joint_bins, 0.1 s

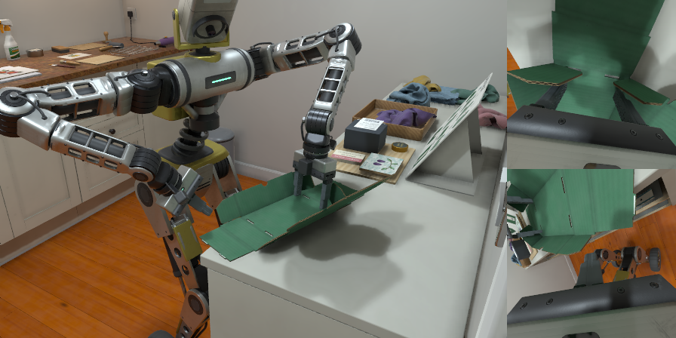R joints 67 100 -99 141 -82 31 -151, 266 -215 34, 24 63 -74, -2 -76 -65, 0. L joints 111 13 -129 100 -70 50 -26, 413 28 25, 1 -9 -100, 99 -16 2, 85. Torso joints 385. Base. Camera 976 -843 597, -60 68 -43, 75 66 1

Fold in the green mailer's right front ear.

127 125 128 130 120 126 136 0 127 128 127 129 126 126 130 198 128 128 128 128
